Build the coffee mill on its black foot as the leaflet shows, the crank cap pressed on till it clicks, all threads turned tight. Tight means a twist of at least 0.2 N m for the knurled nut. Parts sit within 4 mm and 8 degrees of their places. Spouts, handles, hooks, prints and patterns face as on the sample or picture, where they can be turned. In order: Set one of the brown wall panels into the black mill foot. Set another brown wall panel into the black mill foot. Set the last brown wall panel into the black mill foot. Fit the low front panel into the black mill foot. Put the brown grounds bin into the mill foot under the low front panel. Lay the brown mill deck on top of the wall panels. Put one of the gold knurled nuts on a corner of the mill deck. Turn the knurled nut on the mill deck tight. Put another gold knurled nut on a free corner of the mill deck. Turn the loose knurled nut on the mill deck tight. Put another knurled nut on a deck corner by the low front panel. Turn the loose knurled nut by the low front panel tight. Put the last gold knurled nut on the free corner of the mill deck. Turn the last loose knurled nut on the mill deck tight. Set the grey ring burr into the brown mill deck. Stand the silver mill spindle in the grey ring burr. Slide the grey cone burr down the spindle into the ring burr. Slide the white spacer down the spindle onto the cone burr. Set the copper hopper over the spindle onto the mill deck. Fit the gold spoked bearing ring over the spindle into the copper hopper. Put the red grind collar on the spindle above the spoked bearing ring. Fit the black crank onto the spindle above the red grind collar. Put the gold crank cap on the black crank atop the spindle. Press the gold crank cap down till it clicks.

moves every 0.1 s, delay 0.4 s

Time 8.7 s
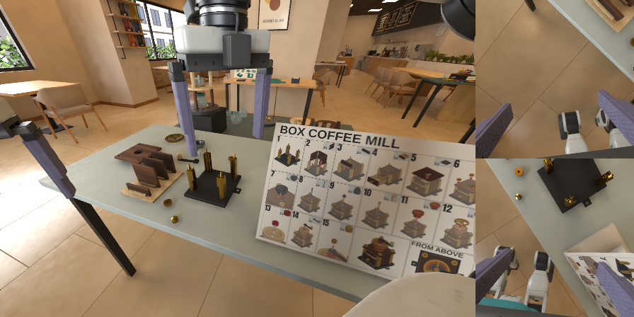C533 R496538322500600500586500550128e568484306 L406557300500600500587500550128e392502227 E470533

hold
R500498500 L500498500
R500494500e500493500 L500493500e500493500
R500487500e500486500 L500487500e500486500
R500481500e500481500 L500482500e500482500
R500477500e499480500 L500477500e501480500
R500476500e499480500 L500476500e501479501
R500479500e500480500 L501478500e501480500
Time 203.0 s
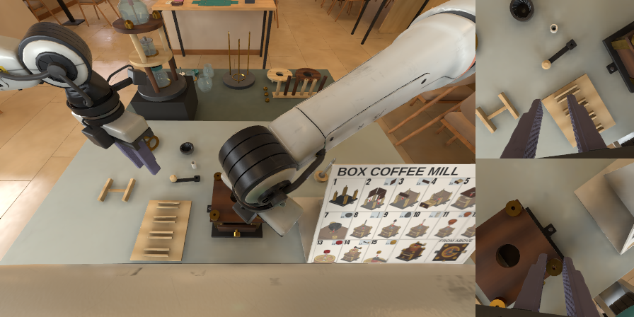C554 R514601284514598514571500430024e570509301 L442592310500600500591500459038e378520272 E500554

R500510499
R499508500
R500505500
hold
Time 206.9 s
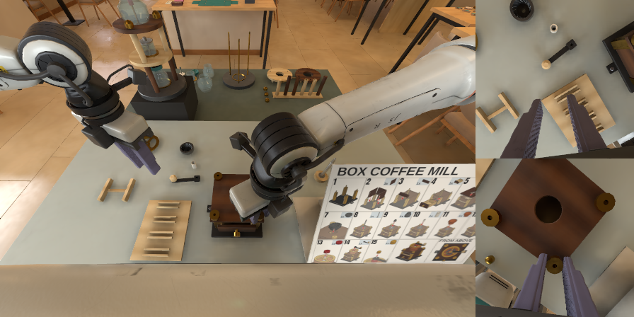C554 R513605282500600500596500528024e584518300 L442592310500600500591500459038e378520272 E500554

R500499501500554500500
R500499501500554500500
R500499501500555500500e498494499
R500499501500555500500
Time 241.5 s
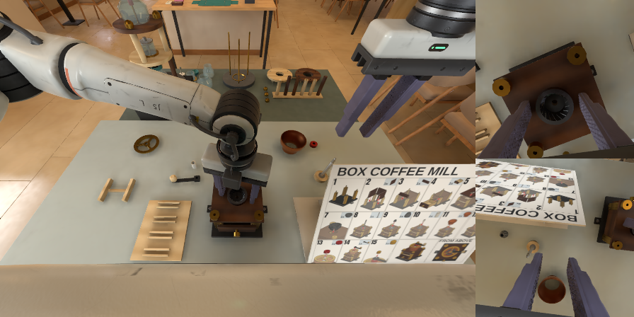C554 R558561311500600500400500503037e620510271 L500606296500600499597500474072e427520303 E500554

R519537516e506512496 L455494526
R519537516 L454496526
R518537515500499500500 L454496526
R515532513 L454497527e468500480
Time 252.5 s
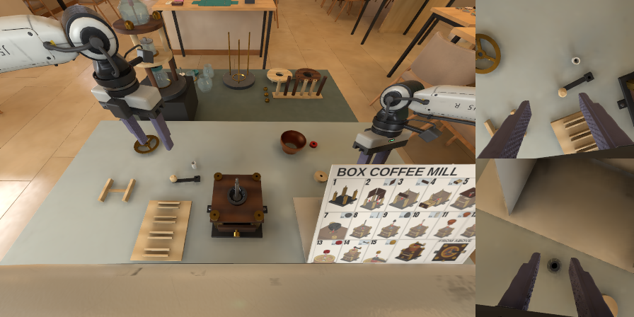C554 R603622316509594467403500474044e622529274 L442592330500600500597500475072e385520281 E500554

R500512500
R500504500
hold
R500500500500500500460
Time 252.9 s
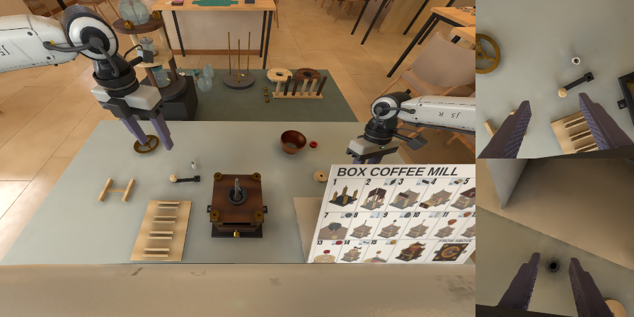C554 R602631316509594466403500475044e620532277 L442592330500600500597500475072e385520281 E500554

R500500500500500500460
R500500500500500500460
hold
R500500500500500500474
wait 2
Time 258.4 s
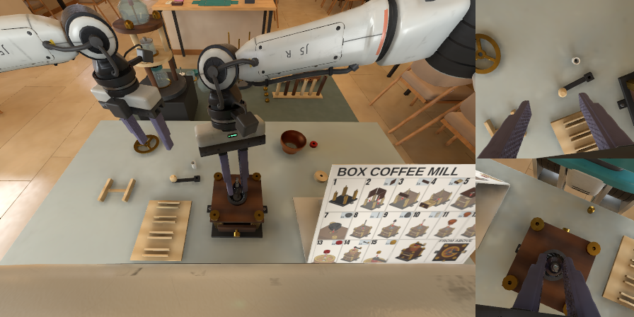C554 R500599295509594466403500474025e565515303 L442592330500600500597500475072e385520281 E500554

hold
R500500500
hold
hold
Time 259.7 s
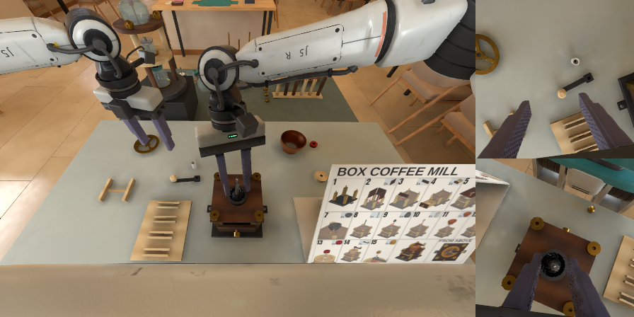C554 R500591295509594467403500474039e566510302 L444596331500600500597500475072e388522284 E500554

R542484525507500501500 L521531510
R544489527507500502500 L517525507
R545490528507500502500 L509514504
R545490527508500501500 L503504501500500500500
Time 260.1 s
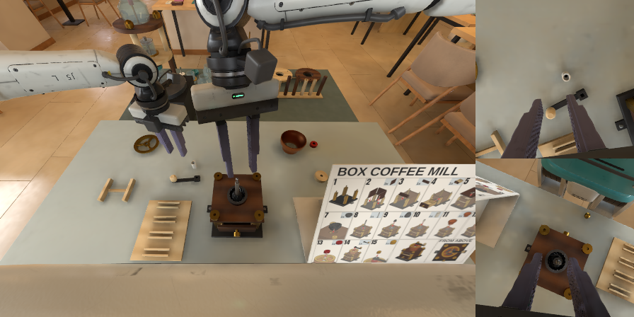C554 R506573299508595470403500474039e575501297 L454611335500600500597500474036e397528292 E500554

R545490527508500501500
R545491527508500502500
R545491528508500502500e529502481
R544490527507500501500e525501482
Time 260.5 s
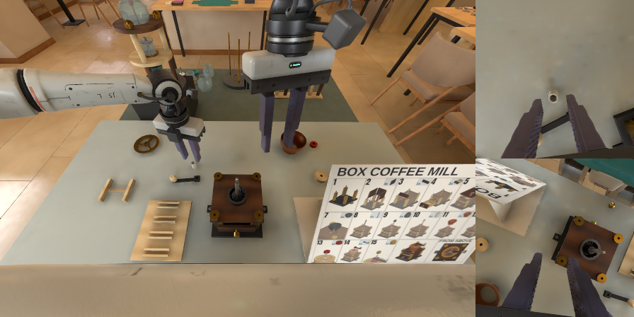C554 R526568311504598481403499474039e593500290 L460620337500600500596500474036e402532295 E500554

R539490524507500501500
R532493520506500501500
R518497511
R505499503
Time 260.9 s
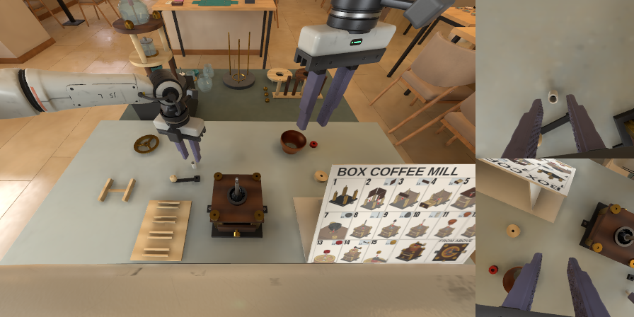C554 R546563323501600493403499474039e606502282 L460620337500600500596500474036e401532295 E500554

hold
hold
L499511500
L497523500
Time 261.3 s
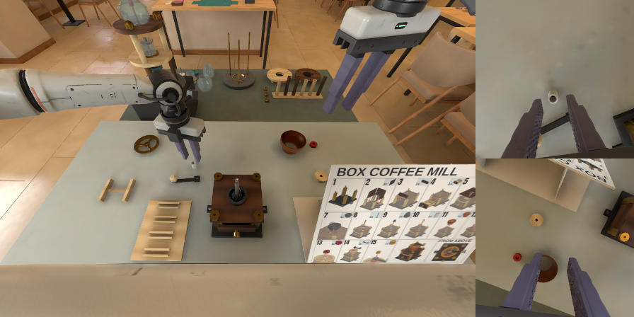C554 R557561330499600499403499474039e611504278 L460620337500600500596500474036e401532295 E500554

L498526500
L500521500
L500512500
hold
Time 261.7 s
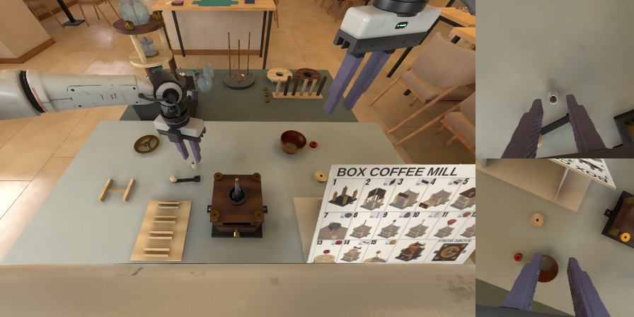C554 R557561330500600499403500474039e611504279 L460624337500600500597500474036e402534295 E500554

hold
L500499500501500500464
L500500500
L500501501500500500500
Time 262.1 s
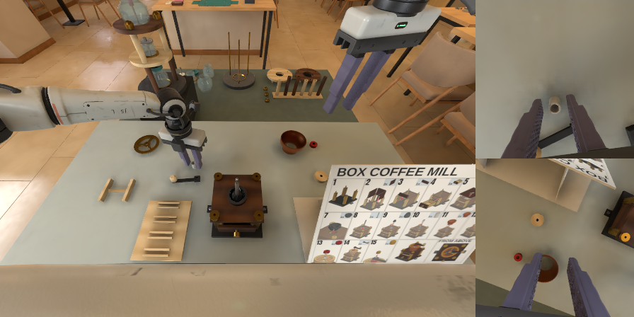C554 R557561330500600499403500474039e611503279 L459631337500600500596500474036e403538295 E500554

hold
hold
hold
hold
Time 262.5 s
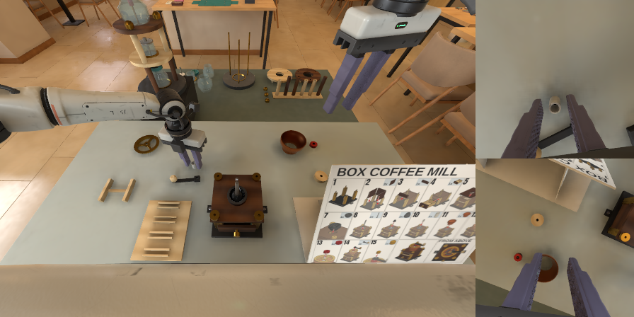C554 R557561330500600499403500474039e611504279 L459631337500600501596500474022e402538295 E500554

hold
L503485497
L506470494
L512463487
L518461481
L522461478
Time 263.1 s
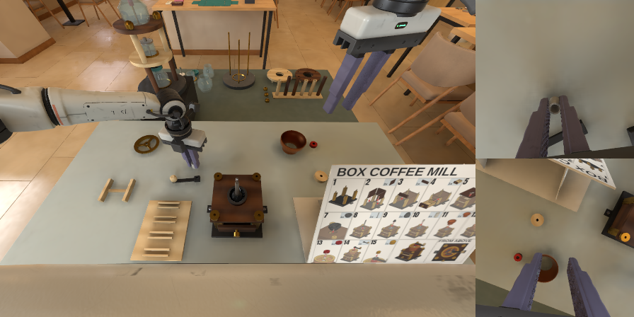C554 R557561330500600499403500474039e611504279 L459631337500600500596500474015e402536295 E500554

L524462476e507479502
L524462475e509477502
L524463475
L525464475
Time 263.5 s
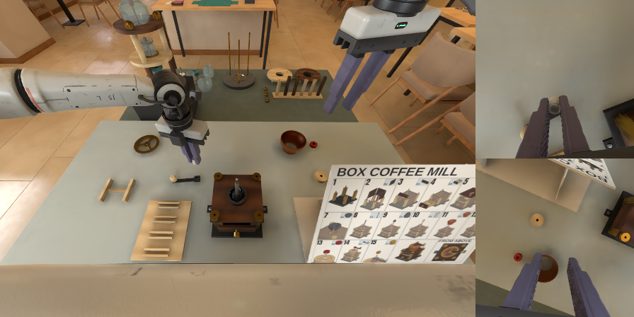C554 R557561330500600499403500474039e611504279 L466614331500600501596500474015e402528295 E500554

L526466474
L527466473
L527467472
L527469472499499500500
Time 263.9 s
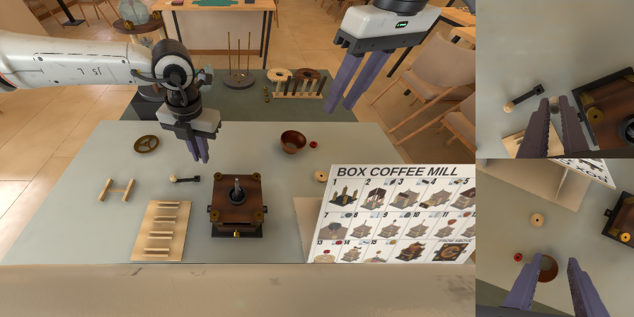C554 R557561330500600499403500474039e611503279 L477597320500600501596500474015e407518296 E500554

L528473472e524479501
L527484473
L524496476
L514501486
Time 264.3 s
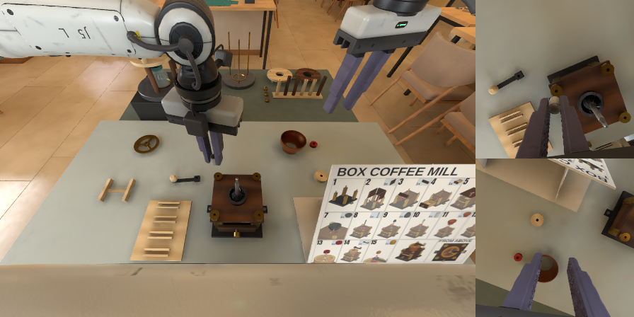C554 R557561330500600499403500474039e611503279 L489582307500600501597500474015e416510297 E500554

hold
hold
hold
L500506500
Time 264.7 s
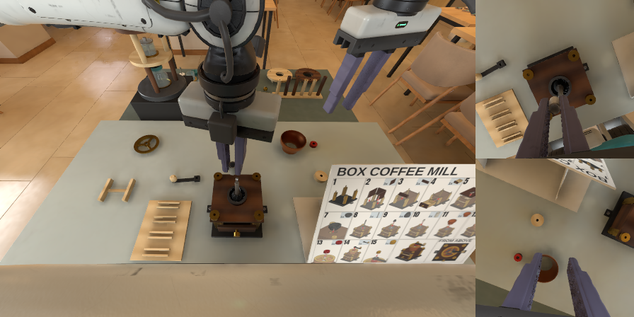C554 R557561330500600499403500474039e611503279 L499576296499600500597501474015e425505298 E500554

L500511500
L500513500
L500513500500501499500
L500513500
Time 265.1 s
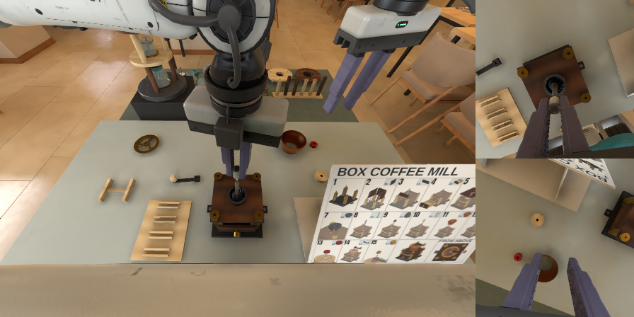C554 R557561330500600499403500474039e611503279 L500576296500600500597500474015e425506298 E500554

L500512500500500500500
L500509500
L500507500
L500505500
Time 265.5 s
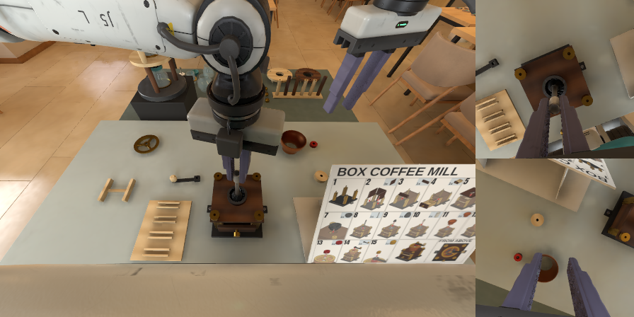C554 R557561330500600499403500474039e611503279 L500582296501600500596499474015e424509299 E500554

hold
hold
hold
L500508500
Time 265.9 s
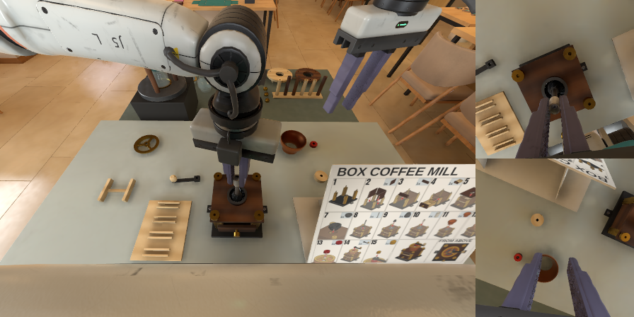C554 R557561330500600499403500474039e611503279 L500586296500600500597500474015e425510300 E500554

L500517500
L500522500e503506502
L500523500e503509503
L500519500e502510503
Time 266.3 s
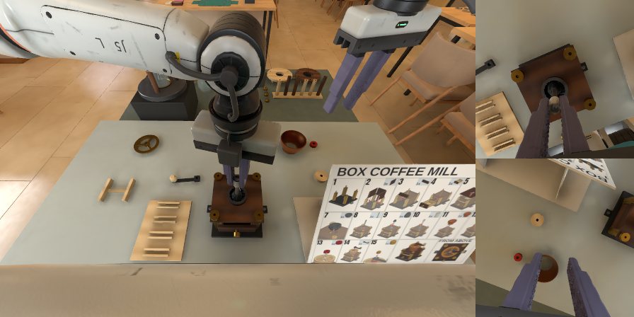C554 R557561330500600499403500474039e611503279 L500588296500600500597500474015e425511300 E500554

L500513500500500500514
L500506500
L500502500
hold
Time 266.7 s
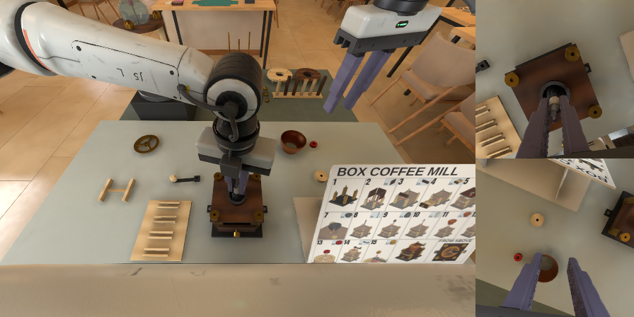C554 R557561330500600500403500474039e611503279 L500597296500600500597500474015e426515302 E500554

hold
hold
hold
hold
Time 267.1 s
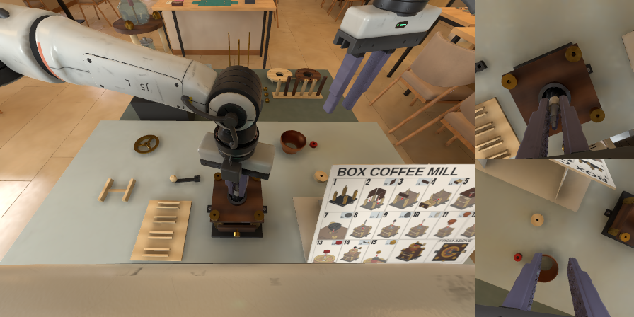C554 R557561330500600499403500474039e611503279 L500599296500600500597500474029e426516302 E500554

R499513508500500500540 L500488500
R498527516500500500540 L500476500
R498538522500500500540 L500467501
R498542524501500500540 L499460501
R498544525501500500540 L492455505
R498544525500500500540e486516516 L483456510e481481488
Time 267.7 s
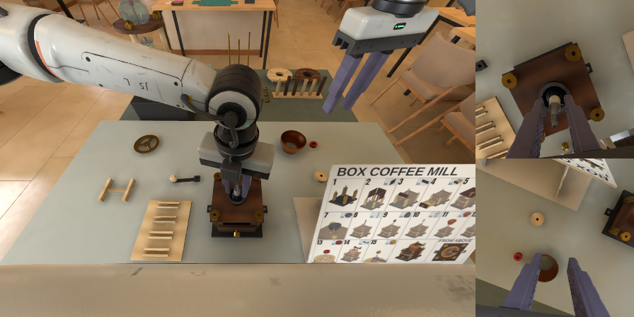C554 R557565333500600499403500474039e610506281 L500595296500600500596500474029e426513301 E500554

R498544526500500500539 L470470517e471489487
R497543526501500500500 L459486523
R497544525 L454501527
R498543525 L454511527
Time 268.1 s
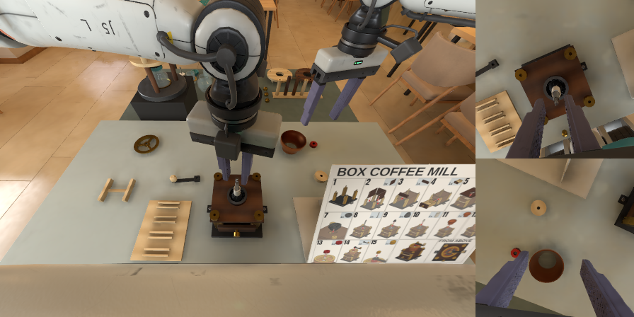C554 R556584343500600499403500474088e604514288 L497577298500600500597500474029e420505297 E500554

R498538523 L455515526
R498530518 L455515526e469513485
R499517510 L454515526e472512484
L455515526e476513485
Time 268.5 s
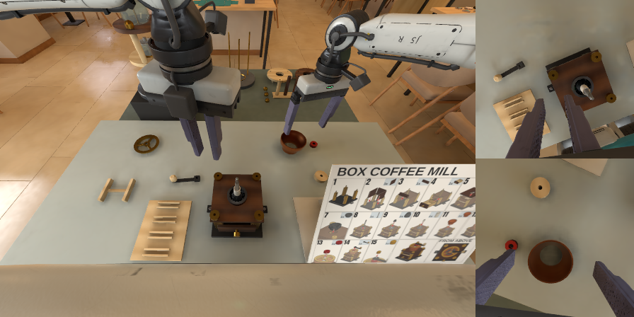C554 R555603354500600499403500474118e597523296 L479572308501600500596499474029e404509292 E500554

L456516526e479513486
L458518525
L469525518501499501500
L482529511
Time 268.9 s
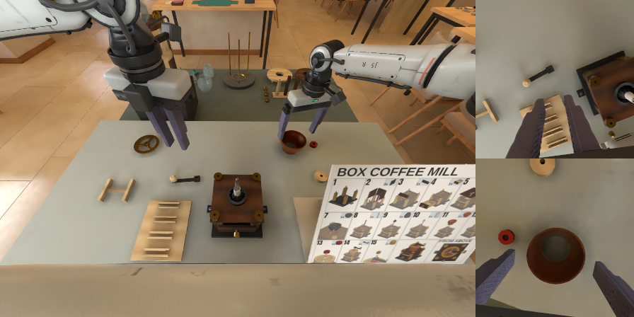C554 R554615361500600499403500474118e592529298 L459579320501600499596499474029e391516285 E500554

L492519505
hold
hold
hold
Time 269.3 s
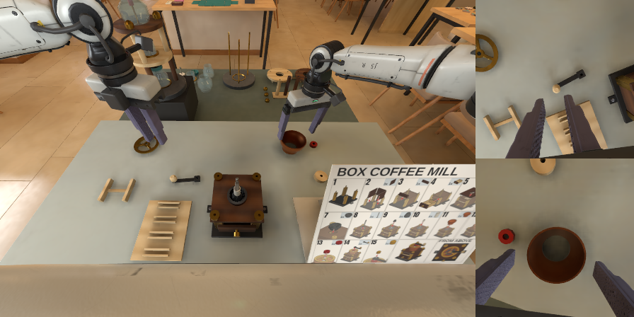C554 R554614361500600500403500474118e592529298 L443589329500600500597500474029e385522281 E500554

hold
hold
R499511499
R498522497500501499500
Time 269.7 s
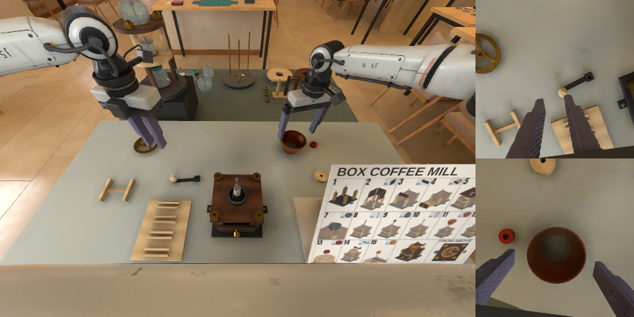C554 R554614361500600500403500474118e592529298 L442592330500600500597500475029e385522281 E500554

R499526498
R500522499
R500513500
hold
